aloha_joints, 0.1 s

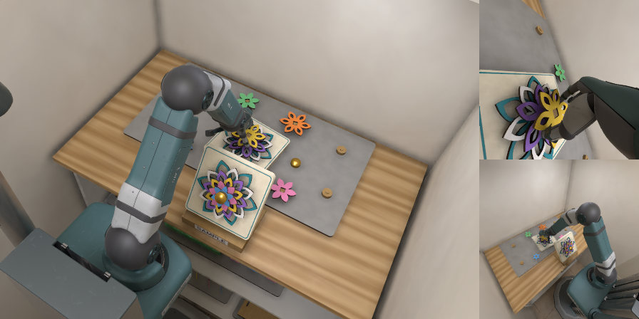R joints -4 36 114 -11 -29, 624 33 80, 15 -28 -95, 90 44 1, 42, tips 15 7 125, 15 84 126, 7 45 62. Torso joints 690. Base. Camera -218 -365 1209, 53 26 -81, 52 -85 7
[-0.063, 0.620, 1.991, -0.190, -0.498, 0.44, 0.015, 0.007, 0.125, 0.015, 0.084, 0.126, 0.007, 0.045, 0.062, 0.690, 0.000, 0.000, 0.000]

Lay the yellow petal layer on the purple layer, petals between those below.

[-0.063, 0.646, 1.988, -0.213, -0.498, 0.28, 0.016, 0.018, 0.124, 0.016, 0.074, 0.125, 0.007, 0.045, 0.062, 0.690, 0.000, 0.000, 0.000]
